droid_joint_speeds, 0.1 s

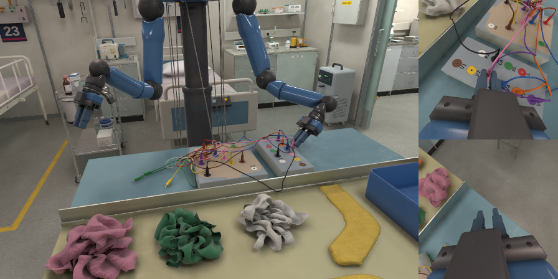R joints 42 3 122 0 -88 0, 432 -530 254, 45 -40 -80, -66 -75 0, 21. L joints 37 16 69 48 -101 -106, 493 321 95, 23 -73 -64, -95 -30 0, 10. Torso joints 837. Base. Camera 1483 -239 630, -89 17 -42, 20 98 -3

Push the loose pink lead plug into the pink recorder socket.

[0.00, 0.00, 0.00, 0.00, 0.00, 0.00, 0.78, 0.00, 0.00, -0.01, 0.00, 0.00, 0.00, 1.00, 0.000, 0.000, 0.000, 0.00]
